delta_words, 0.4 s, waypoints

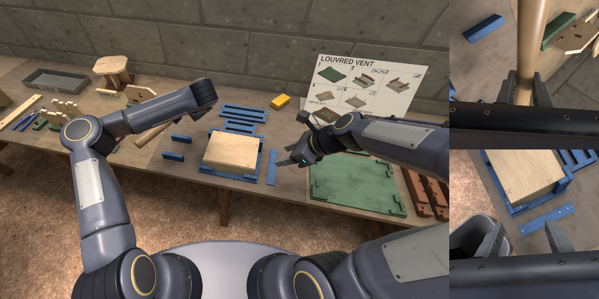R 189 516 360, -44 85 31, 57 0 82, 60. L -156 516 576, -44 73 53, -59 -67 44, 22. Base. Head 0 53. Camera 700, 0 80 60, 100 0 0

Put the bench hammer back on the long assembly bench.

R right 0 L up 1 tipaway 0 close 22 B593558427
